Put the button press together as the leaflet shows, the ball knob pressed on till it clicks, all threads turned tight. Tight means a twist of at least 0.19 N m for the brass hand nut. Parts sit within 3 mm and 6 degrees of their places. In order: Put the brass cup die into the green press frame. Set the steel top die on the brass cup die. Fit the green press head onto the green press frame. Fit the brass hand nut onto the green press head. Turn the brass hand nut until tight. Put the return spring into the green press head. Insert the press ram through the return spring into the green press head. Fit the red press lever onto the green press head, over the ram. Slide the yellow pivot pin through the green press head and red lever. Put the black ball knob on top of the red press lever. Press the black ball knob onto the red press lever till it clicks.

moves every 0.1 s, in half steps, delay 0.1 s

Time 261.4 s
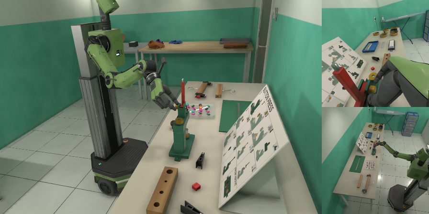C524 R509595465569570481468506405025t515519625i515575626m506544574r490540566e433590545

R467482509488500503500
R459478514486500503500
R457476516486500503500
R462486520487496509500
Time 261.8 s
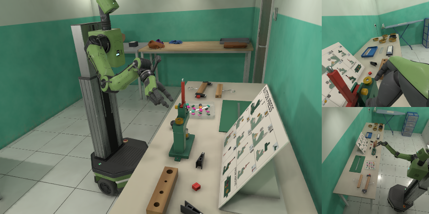C524 R501591468567570475468497405031t515515624i515579626m507544574r490540566e425596544

R472506525488490519500
R485526530491484525500
R497538530493480529500
R505540530493478531500
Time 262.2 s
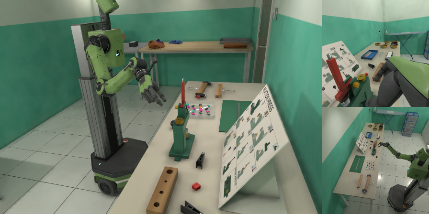C524 R496595473558578476479485403032t515515624i515579626m507544574r490540566e420600545

R509542529493476531500
R509540529493476531500
R511538529493474531500
R511534529493474529500
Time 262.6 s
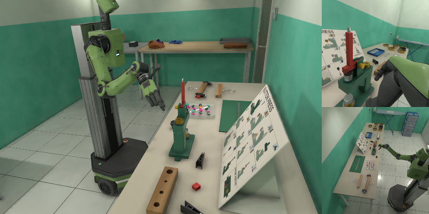C524 R497604479543588480501478403032t515515624i515579626m507544574r490540566e421603548

R511532527493474527500
R511530527491474527500
R511530527491474527500
R509526525491474525500
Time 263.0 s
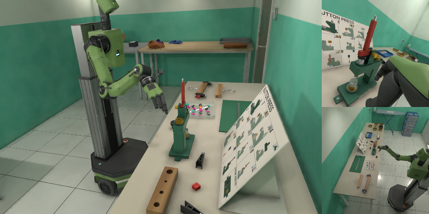C524 R499611485528594481524474406032t515515624i515579626m507544574r490540566e422606551

R511524525489472525500
R511520525489472525500
R510518523488472523500
R510516523486472524500
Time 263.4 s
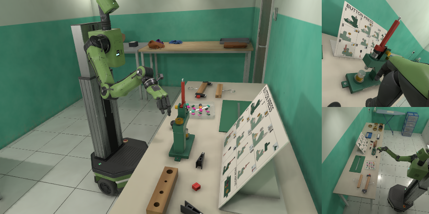C524 R500615490515596478547473416032t515515624i515579626m507544574r490540566e423608554

R510516523486472522500
R510514523484472522500
R512512523484470522500
R512508523484470522500
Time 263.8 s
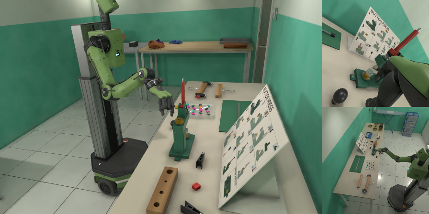C524 R502618494505595469568474431032t515515624i515579626m507544574r490540566e424611557

R512508521484472520500
R510508521482472518500
R510508521482472518500
R510506523482472520500
